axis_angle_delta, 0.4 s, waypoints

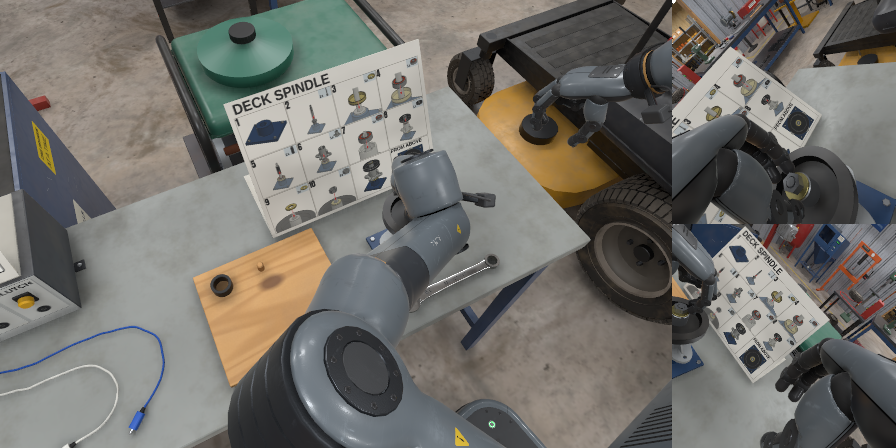R 479 -248 285, 1 0 -100, 98 18 1, 44, tips 17 17 123, 26 77 125, 6 77 125, -13 40 67. L 556 -10 187, 0 2 -100, -78 63 1, 27, tips 17 -25 124, 25 -68 125, 6 -69 124, -13 -40 67. Base. Camera 280 351 822, 43 -30 -85, -59 -81 -1

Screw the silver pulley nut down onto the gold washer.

right position: 0.0 0.0 0.0; gripper: 4.3; thumb: 0.0 0.0 0.0; index: 0.0 -0.1 0.0; middle: 0.0 0.0 0.0; ring: 0.0 0.0 0.0
left position: 0.2 -0.4 0.1; rotation: -0.01 -0.02 1.00 44.3; gripper: 2.8; thumb: 0.0 0.1 0.0; index: 0.0 0.0 0.1; middle: 0.0 0.0 0.0; ring: 0.0 0.0 0.0
base: 0.0 0.0 0.0
